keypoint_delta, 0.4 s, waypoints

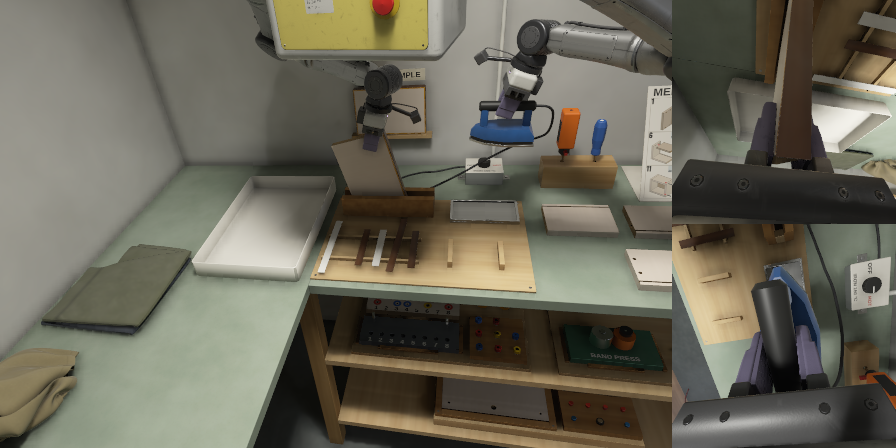R 347 476 1064, -34 94 7, 22 0 98, 25. L 24 562 1139, -25 97 6, -22 0 -97, 18. Base. Camera 778, -7 58 81, 99 13 0

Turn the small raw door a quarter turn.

R501498500505500525494500476 L564526486457481528449481493 B500500500
